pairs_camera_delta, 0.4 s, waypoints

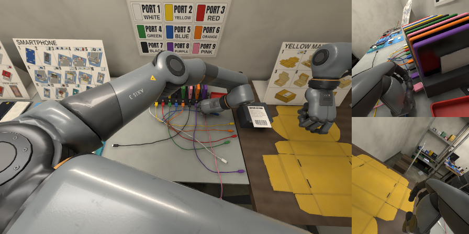R 465 24 474, 9 53 84, -11 85 -52, 13, tips 17 26 108, 26 67 109, 6 44 75, -13 40 67. L 147 -40 699, -6 26 96, 99 -6 8, 0, tips 17 -38 108, 24 -51 109, 6 -45 64, -14 -42 57. Base. Head 18 58. Camera 579, 0 -54 -84

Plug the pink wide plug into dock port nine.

R: position x=+0 y=-1 z=+3 rotation rx=-0.2 ry=+0.0 rz=+0.0 grip=+1 thumb thumb_x=+0 thumb_y=+0 thumb_z=+0 index index_x=+0 index_y=+0 index_z=+0 middle middle_x=+0 middle_y=+0 middle_z=+0 ring ring_x=+0 ring_y=+0 ring_z=+0 | L: position x=+0 y=+2 z=-5 rotation rx=+0.1 ry=+0.0 rz=+0.0 grip=+11 thumb thumb_x=+0 thumb_y=+10 thumb_z=+0 index index_x=+1 index_y=-16 index_z=+0 middle middle_x=+0 middle_y=+1 middle_z=+10 ring ring_x=+0 ring_y=+2 ring_z=+9 | base forward=+0 left=+0 turn_left=+0.0 | head pan=+0.1 tilt=+0.0
